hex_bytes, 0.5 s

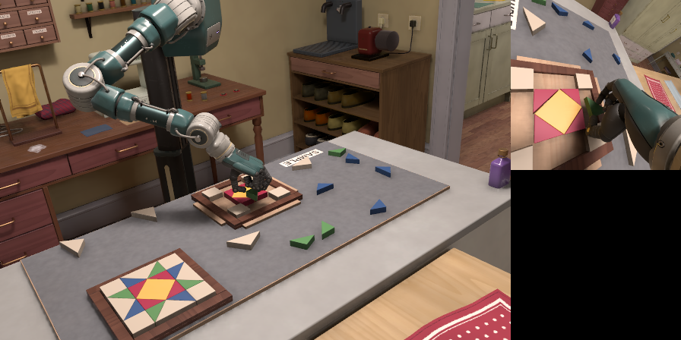R -64 604 1146, 0 100 0, 100 0 -3, 15, tips 17 25 107, 17 67 109, 7 44 69, -10 41 62, -21 39 56. Base. Camera 664, -4 42 90, 100 9 0

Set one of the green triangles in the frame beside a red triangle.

7B479B86E80D81392EFF3800800800800800800800800800800800800800800800800800800
